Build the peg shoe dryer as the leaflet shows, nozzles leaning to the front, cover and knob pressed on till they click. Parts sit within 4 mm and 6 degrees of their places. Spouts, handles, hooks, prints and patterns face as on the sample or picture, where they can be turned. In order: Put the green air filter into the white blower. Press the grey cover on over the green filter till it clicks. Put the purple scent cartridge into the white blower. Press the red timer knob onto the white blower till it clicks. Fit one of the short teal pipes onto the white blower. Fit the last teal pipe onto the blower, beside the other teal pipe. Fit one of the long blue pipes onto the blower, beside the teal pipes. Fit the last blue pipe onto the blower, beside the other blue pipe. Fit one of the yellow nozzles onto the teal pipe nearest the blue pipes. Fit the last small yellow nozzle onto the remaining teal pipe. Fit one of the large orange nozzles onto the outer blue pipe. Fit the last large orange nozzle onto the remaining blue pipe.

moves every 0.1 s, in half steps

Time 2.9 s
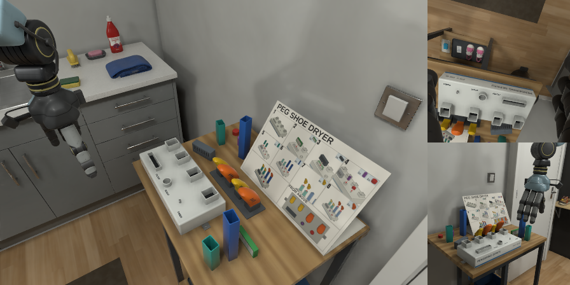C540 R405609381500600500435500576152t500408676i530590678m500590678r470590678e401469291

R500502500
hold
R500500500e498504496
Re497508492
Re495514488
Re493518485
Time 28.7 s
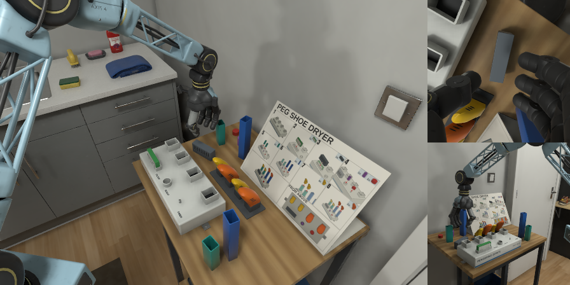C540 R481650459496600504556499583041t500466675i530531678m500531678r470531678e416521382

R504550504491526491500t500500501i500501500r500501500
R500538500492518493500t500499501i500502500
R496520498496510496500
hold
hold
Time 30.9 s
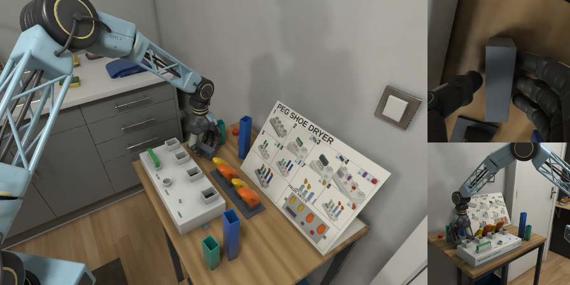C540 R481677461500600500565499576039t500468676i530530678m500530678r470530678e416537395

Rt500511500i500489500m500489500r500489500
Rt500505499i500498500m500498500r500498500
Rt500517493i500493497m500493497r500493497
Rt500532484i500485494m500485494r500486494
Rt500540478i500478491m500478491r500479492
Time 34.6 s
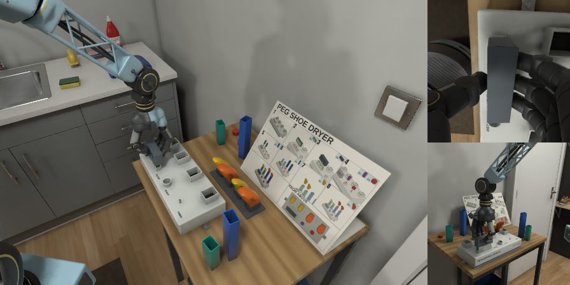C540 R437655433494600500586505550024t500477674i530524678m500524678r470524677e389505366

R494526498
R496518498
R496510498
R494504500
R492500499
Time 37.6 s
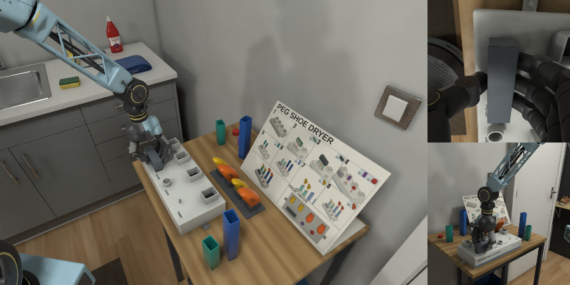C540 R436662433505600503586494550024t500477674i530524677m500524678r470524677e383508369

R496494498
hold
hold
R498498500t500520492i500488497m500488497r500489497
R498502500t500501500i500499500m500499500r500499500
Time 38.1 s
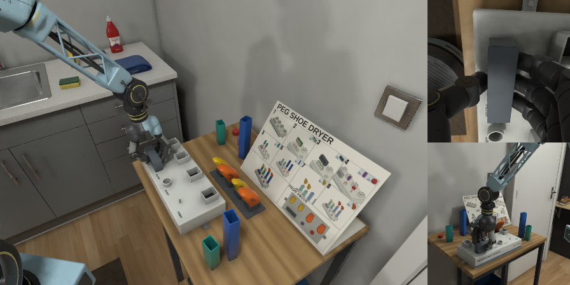C540 R436662433505600503586494550025t500476674i530525678m500525678r470525678e383508369

R498504500t500499500i500501500m500501500r500501500
hold
R496504498t500500499i500501500m500501500r500501500
Ri500501500m500501500r500501500
Rt500496500i500505500m500505500r500505500
Rt500493501i500506500m500506500r500506500
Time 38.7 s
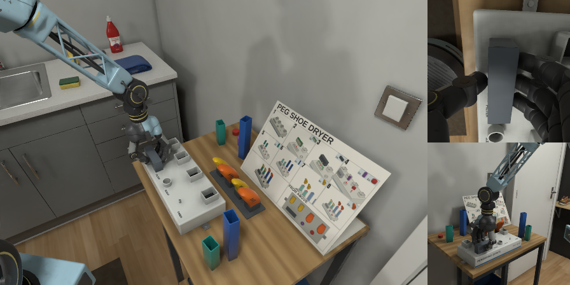C540 R435663433505600503586494550032t500473674i530529678m500529678r470529678e383508369

Rt500492501i500504500m500504500r500504500
R498496498t500495501i500501500m500501500r500501500
R498484498t500496501i500501500m500501500r500501500
R498472500
R498468500
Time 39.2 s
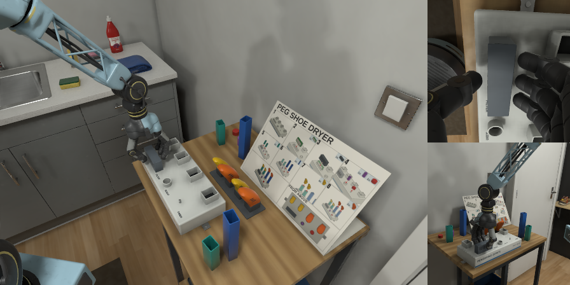C540 R436658433505600504586494550043t500466676i530532678m500532678r470532678e382506367

R498474498
R498486498
hold
hold
hold
Rt500495502i500508502m500505501r500508502
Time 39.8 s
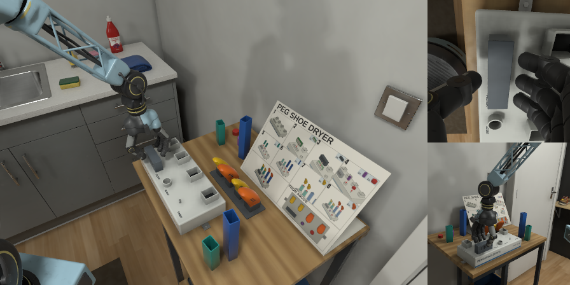C540 R436656433505600503586494550043t500466676i530532678m500532678r470532678e382505365

Rt500479506i500529505m500521505r500533504
Rt500462505i500566495m500541504r500566495
Rt500451500i500578481m500550499r500577481
Rt500462496i500554481m500539495r500552481
Rm500521495r500524486
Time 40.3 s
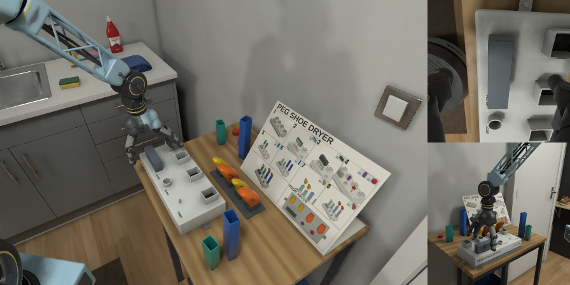C540 R436656433505600503586494550139t500421680i530610668m500583681r470610668e382505365

Rt500486495i500513490r500514489
Rt500492497i500511491
Rt500497498i500497502m500497499r500497502
Rt500505500i500480514m500496500r500478515
Rt500524506i500479514m500476506
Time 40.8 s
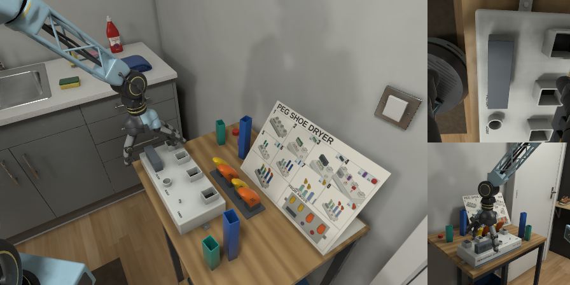C540 R436656433505600503586494550152t500411676i530615665m500587678r470615665e382505365

Rt500527507i500476513m500474506r500476513
Rt500526506i500475511m500474505r500475511
Rt500519502i500474510m500476502r500474510
Rt500514500i500474508m500481500r500474508
Rt500510499i500474506m500485499r500474506
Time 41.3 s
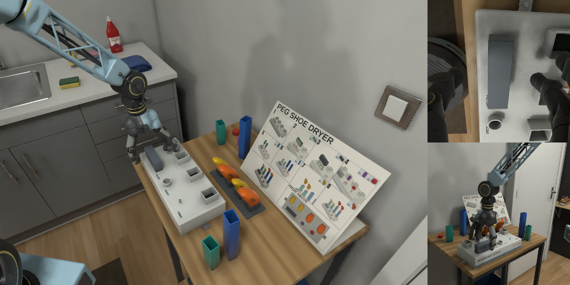C540 R436656433505600503586494550085t500442683i530577683m500551685r470576683e382505365

Rt500510499i500478503m500489498r500478503
Rt500511498i500483501m500491497r500483501
Rt500512497i500488500m500492497r500488500
Rt500514495i500490499m500492496r500490499
Rt500514494i500491498m500493496r500491498
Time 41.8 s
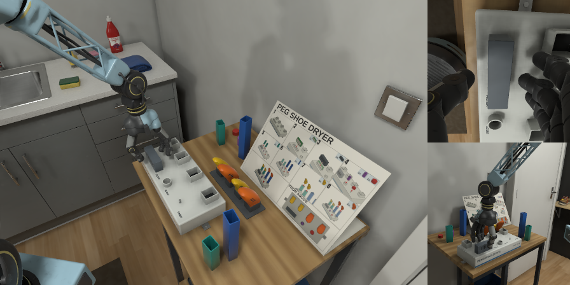C540 R436656433505600503586494550054t500458680i530550686m500535681r470550686e382505365

R498500500i500492498r500492498
R504488504500498500500i500492498m500498499r500493497
R513470509498494498500i500492497r500493497
R535460521496492498500i500493497r500493497
R556462532494490498500i500493497r500492497
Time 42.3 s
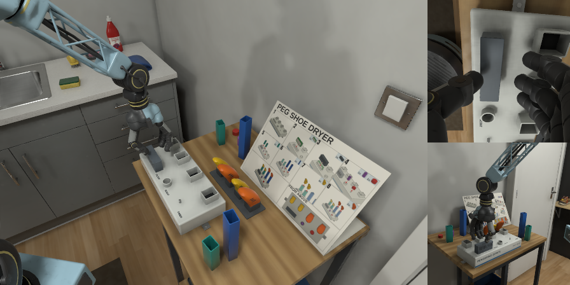C540 R439650435506600502584494553040t500468676i530537682m500531678r470537681e383504364

R577470546492488495500i500494496r500493497
R588478551492486495500i500495497e532540555
R590486553492486495500
R590490553494486496500
R592496553494488494500
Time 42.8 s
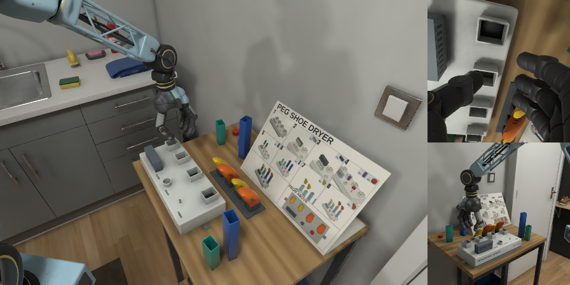C540 R462644449509599496577495564040t500468675i530531678m500531678r470531678e391513377

R594500553494488494500
R592506553494486494500
R592508551496486494500
R592512551496486494500
R592516551497486492500
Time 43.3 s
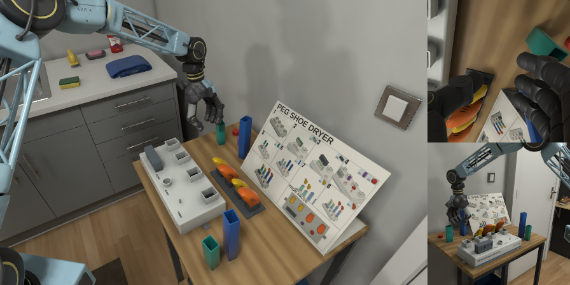C540 R488645463515599492568496573040t500468675i530530678m500531678r470531678e406529391

R591522549497486492500
R591526547497486492500
R583534540496486494500
R574540534498488494500
R554540522498490494500
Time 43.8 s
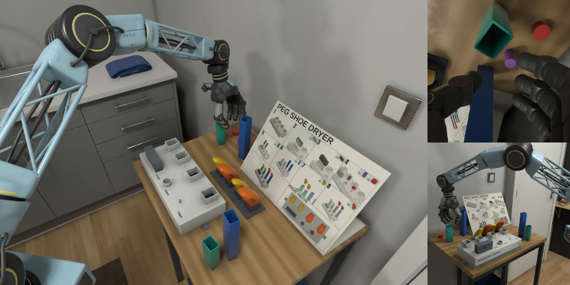C540 R512653475521597489559496581040t500468675i530530678m500531678r470531678e422549400

R533538511500492494500
R514526503500496496500
R502510500
hold
hold
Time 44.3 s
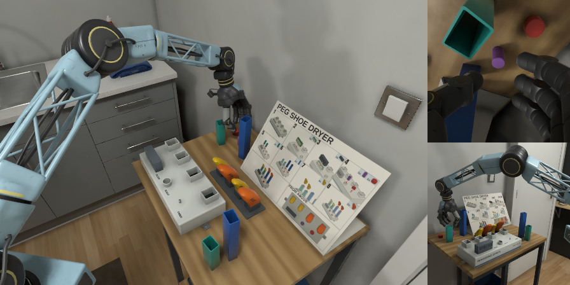C540 R517659477524596489556495583040t500468675i530530678m500531678r470531678e426554402

hold
hold
R502524494e507522509
R507550490
R511566489
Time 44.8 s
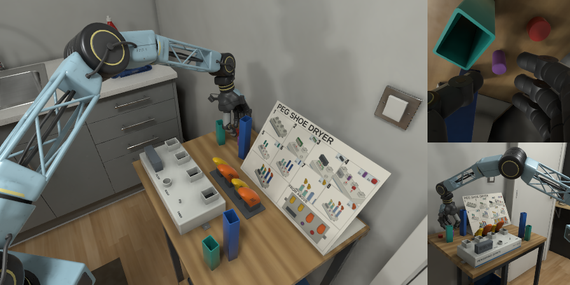C540 R518666476524596489556495583040t500468675i530530678m500531678r470531678e426557404

R515564491
R511552491502498498500
R506538494
R502520494
R500506498
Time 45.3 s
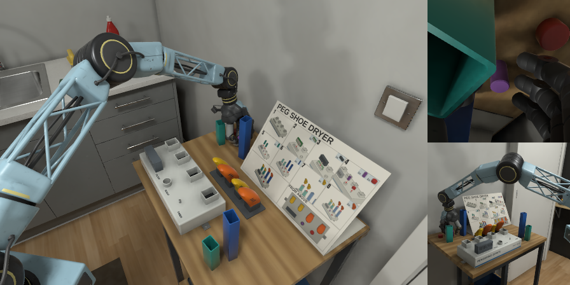C540 R521676475525596490555494583040t500468675i530530678m500531678r470531678e428563405

hold
hold
hold
hold
Rt500509500m500486500
Rm500477492
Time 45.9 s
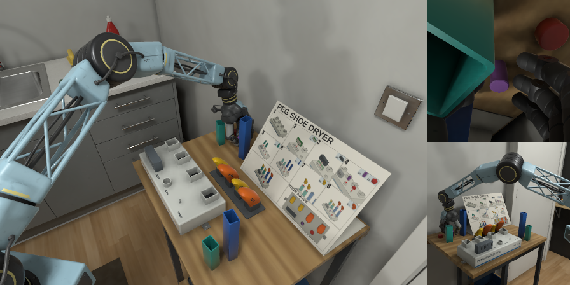C540 R521676475525596490555494583031t500471676i530530678m500525678r470531678e428562405

Rm500477492
Rm500478490
Rt500508500m500479489
Rt500513499m500479489
Rt500519497m500479489
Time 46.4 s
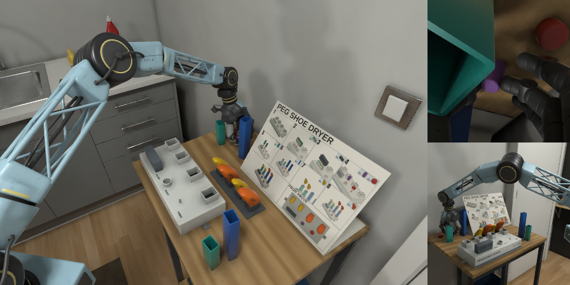C540 R521676475525596490555494583017t500471678i530530678m500511672r470531678e428562405

Rt500526493m500479488
Rt500530489
Rt500533484
hold
hold
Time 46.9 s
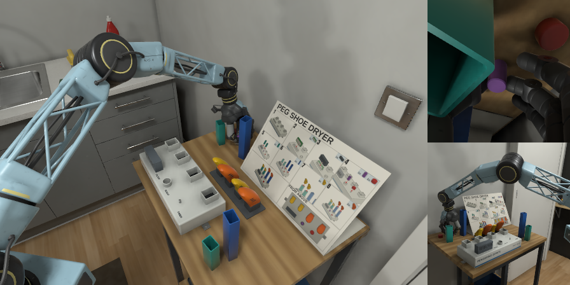C540 R521676475525596490555494583015t500478676i530530678m500517673r470531678e428562405

R498482498t500499499
R498464498
R498440498498496500500t500498499
R496426498498494498500t500507497
R488410493498494496500t500517495
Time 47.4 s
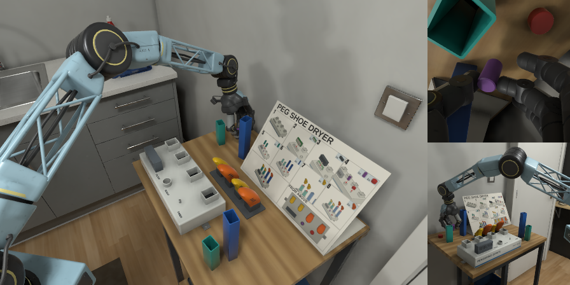C540 R521663475526596490553494585016t500467677i530530678m500506669r470531678e427556403

R475408480498492496500t500527493m500483490
R453426458496492498500
R440450441496492498500e442430472
R455476456m500480489
R479492484t500521493m500478488
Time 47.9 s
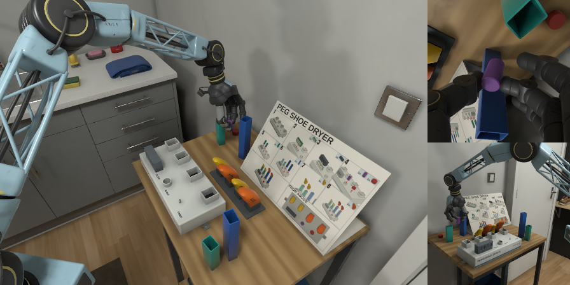C540 R510648465529595491547494588015t500472678i530530678m500510670r470531678e414538396

R500502498498500500500
hold
R490496493t500506498i500538504m500509507r500538503
R464492469500496498500t500509497i500591482m500508506r500590482
R436486439498494496500t500510497i500576487m500504504r500575486
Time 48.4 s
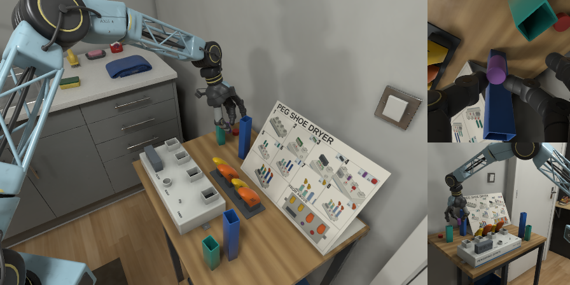C540 R507648461530595491545495589016t500477676i530589678m500516676r470589678e412535394

R418482422498492496500t500508497i500538488m500498500r500539488
R414486421498492496500t500507498i500499500m500495499r500499500
R418494422496492496500t500499501i500515488m500504502r500516488
R418494422496492496500t500498501i500518487m500503502r500517487
R416496421496490498500t500496502i500515488m500505503
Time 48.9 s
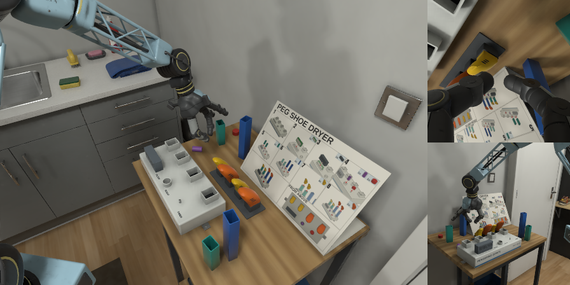C540 R485645441534594492538494592013t500481675i530621660m500517677r470621660e394516380

R418498422496492498500i500506495r500506495
R420502422496492496500
R418504422496492496500
R418506422496492496500
R420506424496492496500
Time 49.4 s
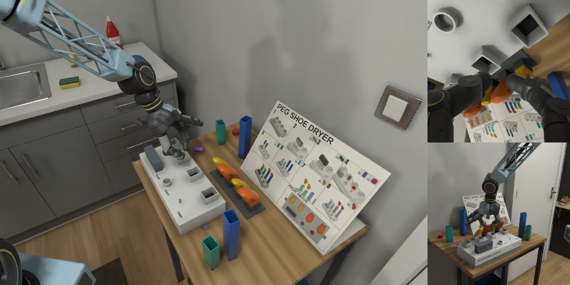C540 R464646420538592494530494595016t500479676i530624657m500519678r470625657e379505364

R425510430496492498500e455480460
R435512437496494498500e460486469
R449514452498496498500
R464516467498498498500
R481512483
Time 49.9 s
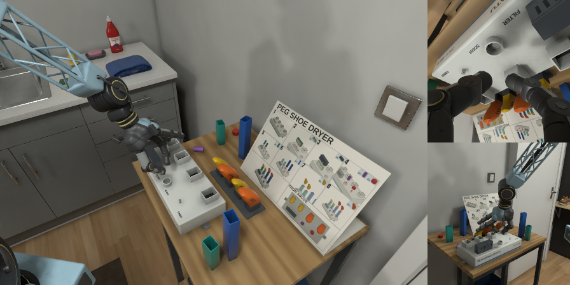C540 R451650407540591494525495597016t500479676i530624657m500519678r470625657e368500355

R492504493
hold
R498500498
R498498500500498500500t500498500m500501500
R501484508t500495500m500504500
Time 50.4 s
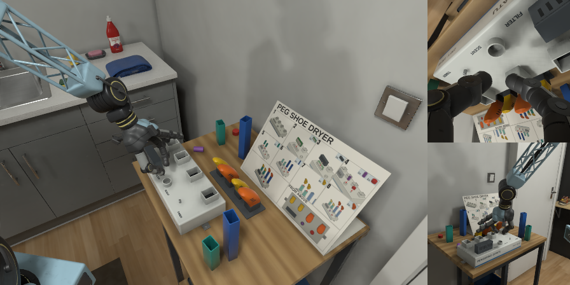C540 R451649407540591494525495597017t500479676i530624657m500519678r470625657e368500355

R505470518500496502500t500492500m500508500
R515472541498494506500t500490500m500510500
R525482566498492506500t500493500
R534500583498490506500
R535512591497490508500
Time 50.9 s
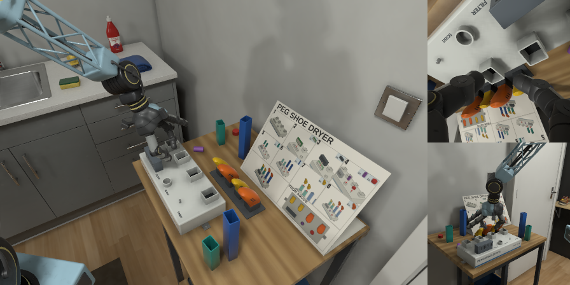C540 R457645423536593495518498598037t500469676i530624657m500529678r470625657e375501359

R537522591497490508500
R533526591497490508500
R533532589499490508500
R535534589500488506500
R535538587500488506500
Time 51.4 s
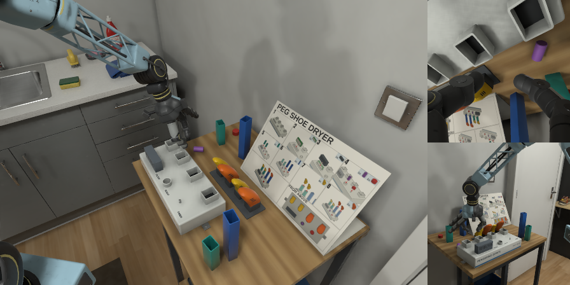C540 R467652447531595494509503600038t500469676i530624657m500530678r470625657e388513377

R530540584498490506500e551564566
R528540574500490506500e548564560
R525540564500492506500
R517534545500494504500
R512528529500494502500
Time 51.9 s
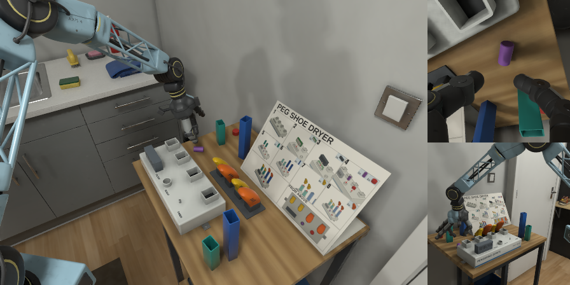C540 R474662465526596494501506600038t500469676i530624657m500530678r470625657e398528391

R503516514
hold
hold
R496498498502500500500
R496504498
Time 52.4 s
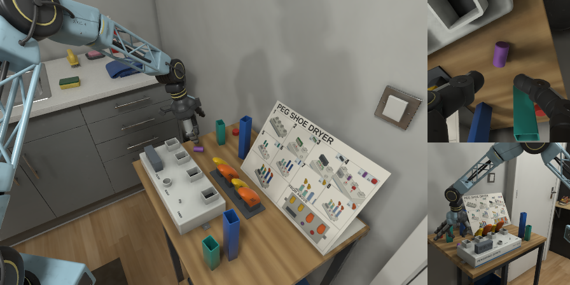C540 R474663466526596495500506600038t500469676i530624657m500530678r470625657e400530392

R494524498502498502500
R492548497504496504500
R494564498504496504500
R498566496
R498554498502498500500
